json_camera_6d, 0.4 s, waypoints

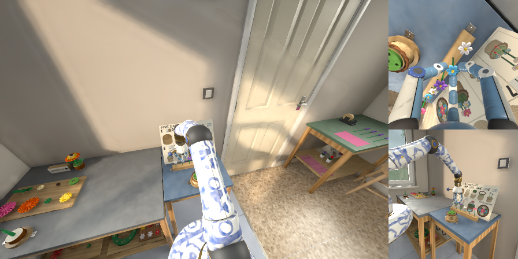R -86 207 922, 0 81 59, -29 -56 77, 24, tips 0 -21 146, 17 10 146, -17 10 146. Base. Camera 811, 0 -81 -59
{"arm": {"position": [-0.086, 0.207, 0.922], "rotation": [-0.957, 0.171, -0.236, -0.291, -0.564, 0.772], "gripper": 0.024, "thumb": [0.000, -0.021, 0.146], "index": [0.017, 0.010, 0.146], "middle": [-0.017, 0.010, 0.146]}, "base": [0.000, 0.000, 0.000]}

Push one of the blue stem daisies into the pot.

{"arm": {"position": [-0.086, 0.186, 0.907], "rotation": [-0.957, 0.171, -0.236, -0.291, -0.563, 0.774], "gripper": 0.009, "thumb": [0.000, -0.013, 0.143], "index": [0.008, 0.005, 0.142], "middle": [-0.007, 0.004, 0.142]}, "base": [0.000, 0.000, 0.000]}
